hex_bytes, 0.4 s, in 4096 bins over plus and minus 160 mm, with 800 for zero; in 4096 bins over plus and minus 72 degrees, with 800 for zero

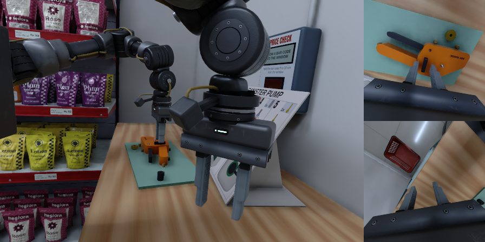R 63 165 272, 0 100 0, -86 0 50, 42. L -66 217 758, 0 100 0, -34 0 94, 30. Base. Camera 281, 1 19 98, 100 -7 0

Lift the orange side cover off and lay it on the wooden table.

8008008008008008009E67FF807855800800800BAF800800800
